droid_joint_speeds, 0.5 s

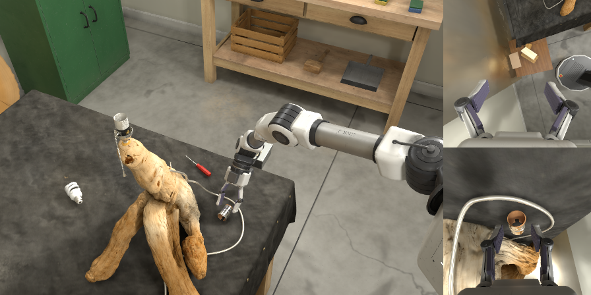R joints 71 57 50 66 -61 33, 401 -669 41, 47 40 -79, -64 77 1, 51. L joints 167 4 86 9 -58 110, 586 236 695, 39 -19 -90, -85 -45 -27, 96. Torso joints 845. Camera 710 244 1282, -21 -68 -70, -95 31 -1

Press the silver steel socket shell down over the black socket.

[-0.15, -0.07, -0.12, 0.12, -0.05, 0.03, 0.47, 0.00, 0.00, 0.00, 0.00, 0.00, 0.00, 0.00, 0.000]
